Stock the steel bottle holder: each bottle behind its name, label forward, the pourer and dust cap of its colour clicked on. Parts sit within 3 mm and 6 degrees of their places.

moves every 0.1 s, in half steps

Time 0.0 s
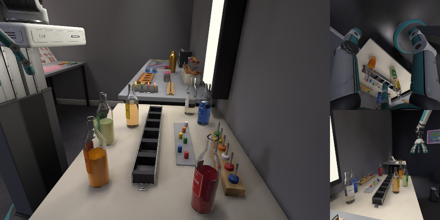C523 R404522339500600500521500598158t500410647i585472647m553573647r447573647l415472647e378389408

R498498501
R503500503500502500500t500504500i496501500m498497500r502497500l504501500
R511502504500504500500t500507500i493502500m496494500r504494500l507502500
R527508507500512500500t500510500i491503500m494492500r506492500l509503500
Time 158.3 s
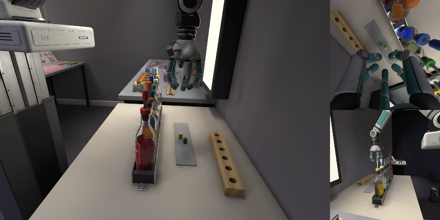C523 R517543401499600500490500600035t500475646i525492647m515520646r485521646l476492646e448405405

R532596498499474498500
R523602498499474498500
R513604499501474497500
R504602498501474497500
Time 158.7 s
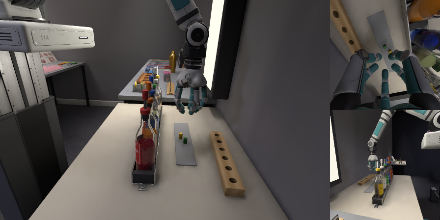C523 R524565401500600500470500596035t500475646i525492647m515520646r485521646l476492646e462422404

R499594498499476498500
R497582499500480500500
R497554499500486500500
R497526499
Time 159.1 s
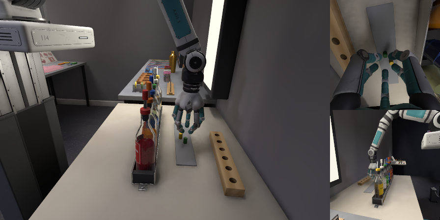C523 R524583401499600500456500590035t500475646i525492647m515520646r485521646l476492646e469435404

R497508499501498497500
hold
hold
hold
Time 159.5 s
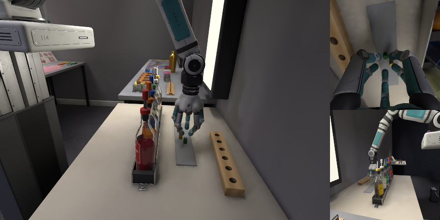C523 R524584401500600500455500589035t500475646i525492647m515520646r485521646l476492646e469436404

R497512499i498501500r500499500l501501500
R496528500t500504500i495502500m498497500r503496500l504502500
R496542500t500507500i492503500m496494500r505493500l508503500
R497548499500502500500t500510500i490503500m494491500r506491500l510503500
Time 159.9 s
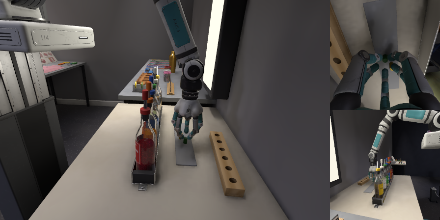C523 R524590401500600500455500590029t500478646i521493647m514518646r487518647l479493647e471440404

R497538499t500511501i489503500m493491500r507491500l511503500
R497518499t500501499i496501498m498498498r502497498l503501498
R497504499t500505497i490503495m495493496r506492495l509503495
Rt500508495i486505492m493490493r508489492l513504492
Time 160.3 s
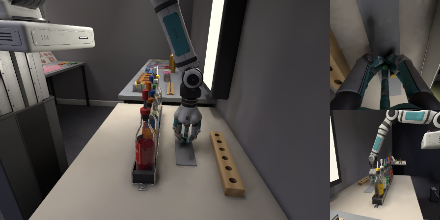C523 R524596401500600500456500590013t500485645i514495646m509512645r492511646l487496645e472445404

Rt500510495i485505491m491488493r509488492l515505492
Ri485505491
Rt500508496
hold
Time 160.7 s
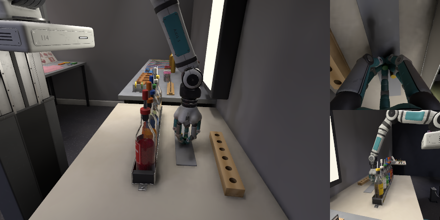C523 R524596401500600500456500590010t500487645i513495646m508510645r492510645l488496645e472445404

Ri485506491r509489492
R497488499
R497474499
R499444498
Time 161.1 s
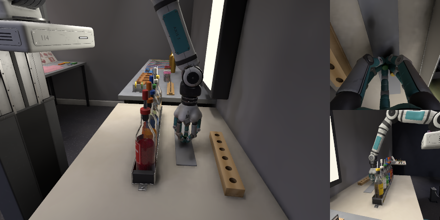C523 R524593401500600500456500590010t500487645i513495646m508510645r492510645l488496645e472443404

R497414499
R497396499
R496392500
R493392503
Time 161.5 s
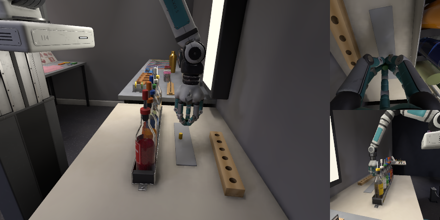C523 R523572401500600500456500590010t500487645i513495646m508510645r492510645l488496645e464426404

R485394507
R476396511m492490492r510490492l514503492
R468398517
R456404524
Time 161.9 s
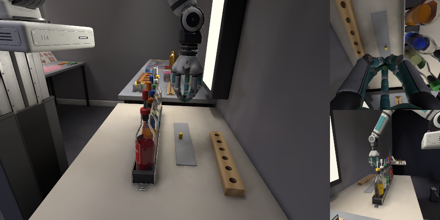C523 R519549404500600500456500590010t500487645i513495646m508510645r492510645l488496645e452409406

R445410529
R437420535
R429432541
R423442544
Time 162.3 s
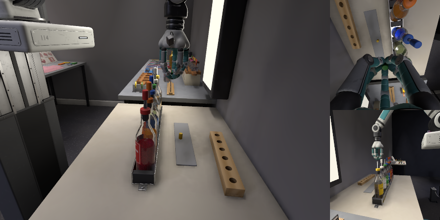C523 R505532412501600500456501590010t500487645i513495646m508510645r492510645l488496645e435395410

R423450544
R432470538
R443492530
R468506517
